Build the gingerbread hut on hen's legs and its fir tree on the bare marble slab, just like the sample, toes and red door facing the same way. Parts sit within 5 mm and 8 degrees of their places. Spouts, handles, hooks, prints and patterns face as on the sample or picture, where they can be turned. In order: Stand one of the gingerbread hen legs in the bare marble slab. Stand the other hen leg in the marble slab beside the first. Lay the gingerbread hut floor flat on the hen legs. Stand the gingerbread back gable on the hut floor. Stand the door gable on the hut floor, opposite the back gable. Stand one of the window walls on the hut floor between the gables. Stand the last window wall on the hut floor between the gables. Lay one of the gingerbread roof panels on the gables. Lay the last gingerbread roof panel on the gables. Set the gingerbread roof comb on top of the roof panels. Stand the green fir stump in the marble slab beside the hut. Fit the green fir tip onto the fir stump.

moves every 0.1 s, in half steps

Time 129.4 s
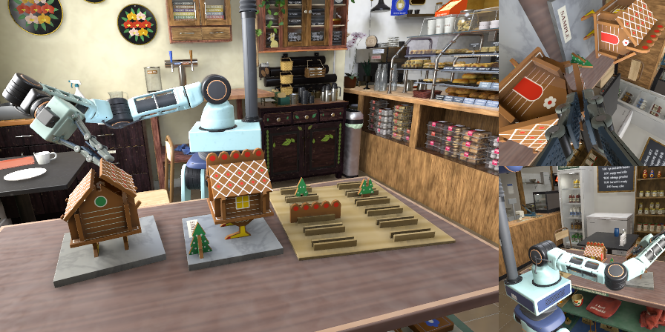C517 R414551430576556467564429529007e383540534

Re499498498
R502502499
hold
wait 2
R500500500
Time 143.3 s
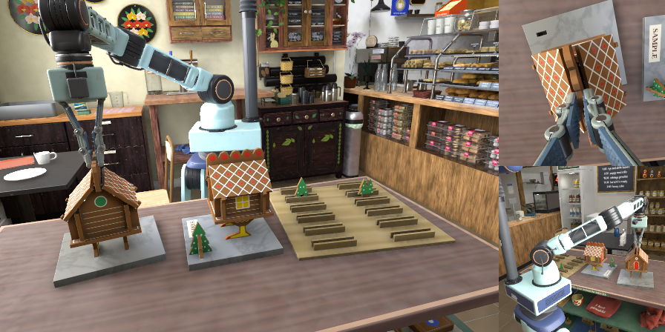C517 R419545412501600499591500541007e413487499

R498504501e496508500
R500504500
R500506500
R500508500
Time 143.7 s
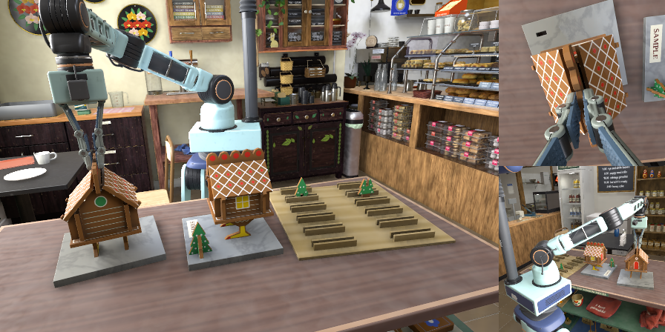C517 R419545412501600499591500541007e412489499

R500512500
R500512500
R500510500
R500508500
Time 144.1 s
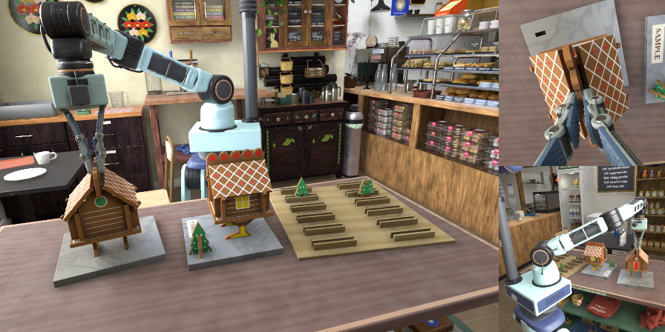C517 R419548412501600499591500541007e411489500

hold
R500502500
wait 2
R502502499500500500515
hold
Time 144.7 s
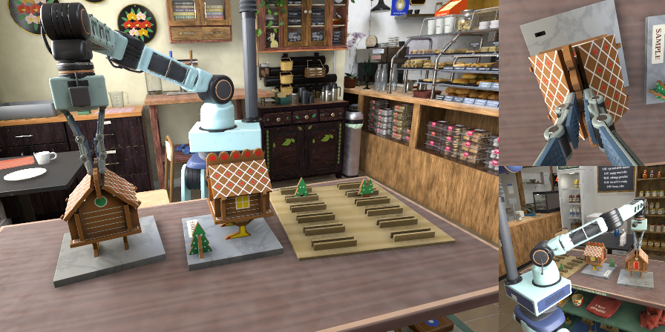C517 R419549412501600500591500541012e411489499

hold
hold
R498492501
R500482500
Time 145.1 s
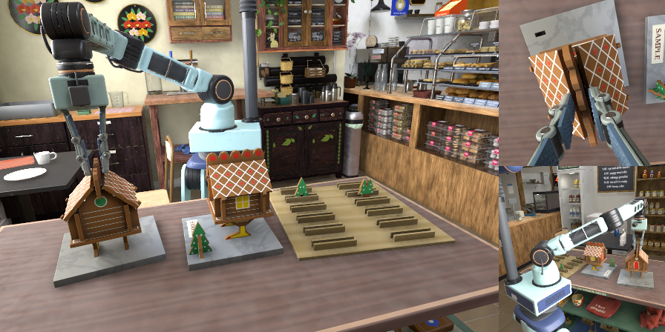C517 R419548412501600500591500541022e411489500

R503468501
R509456504500498500500
R525456514500494500500
R552470529500486500500e493478520
